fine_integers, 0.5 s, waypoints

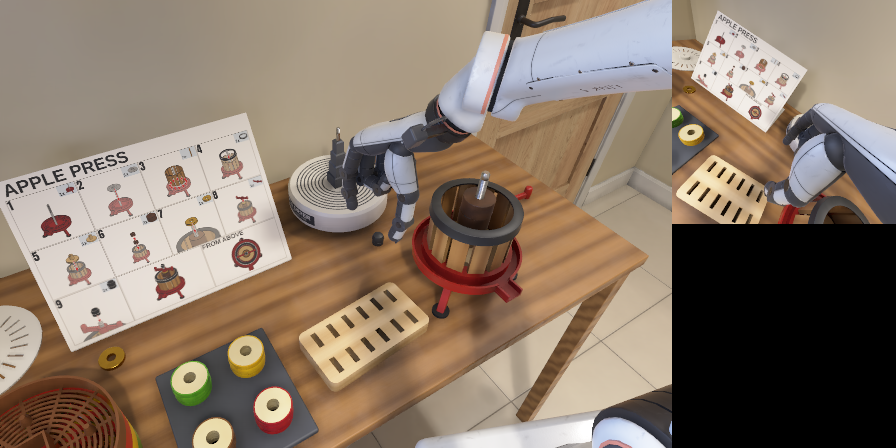R 493 176 213, -13 12 -98, 86 51 -5, 51, tips 21 16 177, 21 116 178, 9 62 105, -14 58 94, -30 56 84. Base. Camera -38 317 711, 72 -11 -69, -15 -99 0
49303,17594,21328,-14730,-25786,-593,5136,2129,1631,17672,2122,11635,17801,860,6159,10495,-1390,5752,9386,-3015,5574,8413,0,0,0

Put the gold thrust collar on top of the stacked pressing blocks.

48163,25461,18644,-17363,-24218,-881,3083,2283,2979,15857,2352,10075,15620,833,6211,10450,-1396,5770,9384,-3043,5587,8385,-3,-2,1
